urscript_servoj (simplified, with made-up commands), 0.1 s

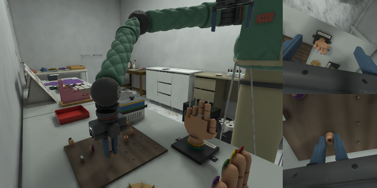R joints 85 36 -119 70 96 -58 -46, 911 -335 849, 0 0 -100, -98 18 0, 17. L joints 144 3 -121 128 131 -45 92, 441 -134 1262, 0 0 -100, 0 100 0, 110. Torso joints 834. Base. Camera 1161 32 1167, -72 -64 -27, -66 75 -2
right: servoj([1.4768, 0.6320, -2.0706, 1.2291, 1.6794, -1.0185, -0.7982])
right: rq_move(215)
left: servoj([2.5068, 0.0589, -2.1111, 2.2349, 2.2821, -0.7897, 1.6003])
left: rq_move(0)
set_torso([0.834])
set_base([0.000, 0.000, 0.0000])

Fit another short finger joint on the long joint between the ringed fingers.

right: servoj([1.5326, 0.6712, -2.0804, 1.3562, 1.6498, -1.0432, -0.7138])
right: rq_move(255)
left: servoj([2.5063, 0.0561, -2.1135, 2.2366, 2.2790, -0.7850, 1.6031])
set_torso([0.836])
set_base([0.000, 0.000, 0.0001])
